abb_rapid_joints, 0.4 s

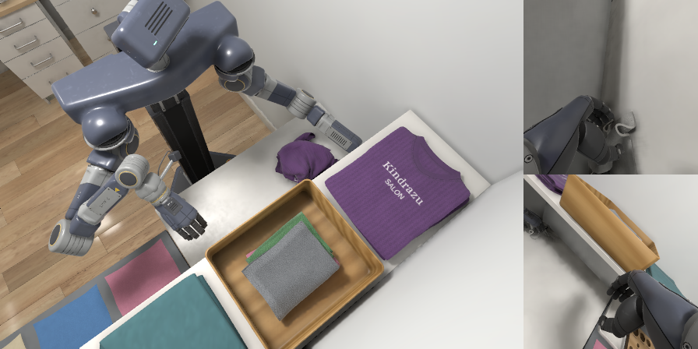R joints 54 80 -52 134 67 -99 50, 396 -152 374, 17 4 -98, 95 26 17, 40, tips 15 20 124, 21 75 125, 4 74 125, -13 75 122, -27 77 109. L joints 52 52 -57 46 72 -49 -85, 634 433 57, 32 28 -91, -66 75 0, 49, tips 15 -15 124, 21 -79 125, 4 -80 125, -12 -80 122, -27 -82 109. Torso joints 601. Base. Camera 689 -119 1286, -30 21 -93, 58 81 0
T_ROB_R: MoveAbsJ [54.1,79.5,-51.6,133.5,67.3,-98.9,50.0], vmax, fine, tool0;
T_ROB_R: g_MoveTo 39.8;
T_ROB_R: Set_thumb [15.1,19.6,124.5];
T_ROB_R: Set_index [20.8,74.5,125.1];
T_ROB_R: Set_middle [4.2,74.2,125.1];
T_ROB_R: Set_ring [-12.6,75.4,122.0];
T_ROB_R: Set_little [-27.3,77.2,108.8];
T_ROB_L: MoveAbsJ [52.4,52.5,-56.8,46.2,72.4,-49.5,-84.9], vmax, fine, tool0;
T_ROB_L: g_MoveTo 49.4;
T_ROB_L: Set_thumb [14.9,-15.1,124.3];
T_ROB_L: Set_index [21.0,-79.1,125.5];
T_ROB_L: Set_middle [4.0,-80.0,125.3];
T_ROB_L: Set_ring [-12.3,-80.1,121.9];
T_ROB_L: Set_little [-27.4,-81.9,109.3];
Set_torso [600.8];
Set_base [0.0,0.0,0.0];

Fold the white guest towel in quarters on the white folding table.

T_ROB_R: g_MoveTo 39.7;
T_ROB_R: Set_thumb [14.7,19.6,123.8];
T_ROB_R: Set_index [20.8,74.7,125.2];
T_ROB_R: Set_middle [4.2,73.9,124.8];
T_ROB_R: Set_ring [-12.6,75.2,122.0];
T_ROB_R: Set_little [-27.3,77.1,108.8];
T_ROB_L: MoveAbsJ [49.1,52.9,-54.7,39.3,75.1,-47.5,-90.1], vmax, fine, tool0;
T_ROB_L: g_MoveTo 47.9;
T_ROB_L: Set_thumb [15.1,-15.5,124.3];
T_ROB_L: Set_index [21.0,-78.6,125.5];
T_ROB_L: Set_middle [4.0,-78.6,125.3];
T_ROB_L: Set_ring [-12.3,-79.5,121.9];
T_ROB_L: Set_little [-27.4,-81.0,109.3];
Set_base [0.1,0.0,0.0];
